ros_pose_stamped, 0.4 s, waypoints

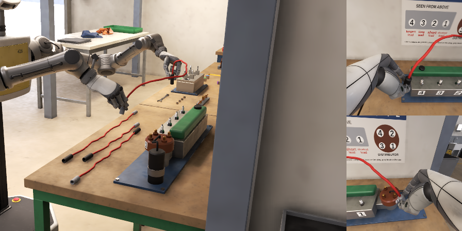R 772 -182 238, 24 49 -83, 94 -33 8, 4, tips 16 37 134, 17 65 136, 7 49 67, -11 47 59. L 745 409 231, 21 -55 -81, -95 -31 -3, 2, tips 17 -38 134, 17 -65 135, 7 -48 68, -11 -47 60. Base. Camera 1415 -1452 673, -31 90 -31, 94 35 6
right_pose: {position: {x: 0.7722, y: -0.1820, z: 0.2379}, orientation: {x: -0.775, y: -0.562, z: -0.255, w: 0.134}}
right_gripper: {position: 0.0039}
right_thumb: {thumb_x: 0.0163, thumb_y: 0.0368, thumb_z: 0.1339}
right_index: {index_x: 0.0168, index_y: 0.0646, index_z: 0.1355}
right_middle: {middle_x: 0.0071, middle_y: 0.0491, middle_z: 0.0671}
right_ring: {ring_x: -0.0108, ring_y: 0.0469, ring_z: 0.0594}
left_pose: {position: {x: 0.7447, y: 0.4089, z: 0.2309}, orientation: {x: 0.768, y: -0.561, z: 0.259, w: 0.171}}
left_gripper: {position: 0.0021}
left_thumb: {thumb_x: 0.0166, thumb_y: -0.0382, thumb_z: 0.1336}
left_index: {index_x: 0.0169, index_y: -0.0647, index_z: 0.1351}
left_middle: {middle_x: 0.0074, middle_y: -0.0483, middle_z: 0.0682}
left_ring: {ring_x: -0.0114, ring_y: -0.0466, ring_z: 0.0603}
base: {forward: 0.0000, left: 0.0000, turn_left: 0.000}

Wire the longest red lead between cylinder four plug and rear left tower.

right_pose: {position: {x: 0.7873, y: -0.1610, z: 0.2630}, orientation: {x: -0.770, y: -0.484, z: -0.362, w: 0.206}}
right_gripper: {position: 0.0000}
right_thumb: {thumb_x: 0.0204, thumb_y: 0.0552, thumb_z: 0.1277}
right_index: {index_x: 0.0197, index_y: 0.0457, index_z: 0.1286}
right_middle: {middle_x: 0.0071, middle_y: 0.0484, middle_z: 0.0678}
right_ring: {ring_x: -0.0108, ring_y: 0.0469, ring_z: 0.0604}
left_pose: {position: {x: 0.7681, y: 0.3900, z: 0.2300}, orientation: {x: 0.757, y: -0.516, z: 0.335, w: 0.222}}
left_gripper: {position: 0.0000}
left_thumb: {thumb_x: 0.0196, thumb_y: -0.0742, thumb_z: 0.1156}
left_index: {index_x: 0.0248, index_y: -0.0267, index_z: 0.1141}
left_middle: {middle_x: 0.0074, middle_y: -0.0484, middle_z: 0.0682}
left_ring: {ring_x: -0.0115, ring_y: -0.0461, ring_z: 0.0607}
